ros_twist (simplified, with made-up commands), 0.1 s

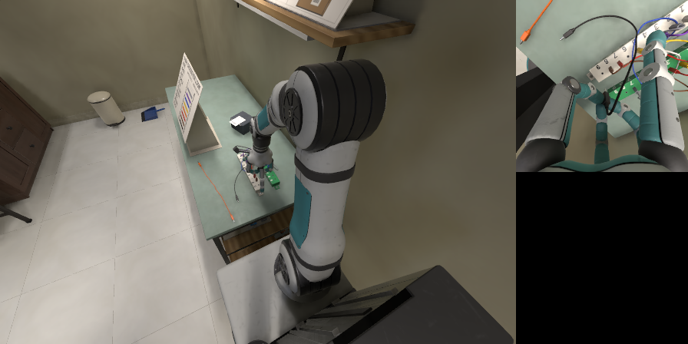R 479 -73 132, 3 2 -100, 0 -100 -2, 3, tips 0 -9 132, 95 -31 143, 7 11 134, -4 4 129, -89 -29 145. Base. Head -25 51. Camera 10 154 780, 57 -27 -78, -42 -91 0

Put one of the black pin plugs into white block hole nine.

twist: {linear: {x: -0.006, y: -0.003, z: -0.144}, angular: {x: 0.00, y: 0.02, z: -0.03}}
gripper: {position: 0.000}
thumb: {thumb_x: 0.000, thumb_y: 0.000, thumb_z: 0.000}
index: {index_x: 0.000, index_y: 0.000, index_z: 0.000}
middle: {middle_x: 0.000, middle_y: 0.000, middle_z: 0.000}
ring: {ring_x: 0.000, ring_y: 0.000, ring_z: 0.000}
little: {little_x: 0.000, little_y: 0.000, little_z: 0.000}
cmd_vel: {linear: {x: 0.000, y: 0.000}, angular: {z: 0.00}}
head: {pan: 0.00, tilt: 0.00}
